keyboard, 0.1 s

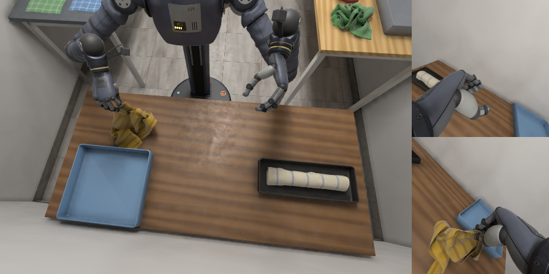R -354 666 353, 3 98 -20, 16 -21 -97, 0, tips 14 40 125, 25 50 126, 4 51 126, -12 47 122, -28 49 110. L 122 497 280, -71 50 -48, -56 0 83, 41, tips 15 -19 124, 21 -75 126, 4 -74 125, -12 -75 122, -27 -77 109. Base. Camera 877, -3 95 32, 100 3 0

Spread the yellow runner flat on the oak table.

R> d5 r23 s3 i1 q1 L> x1
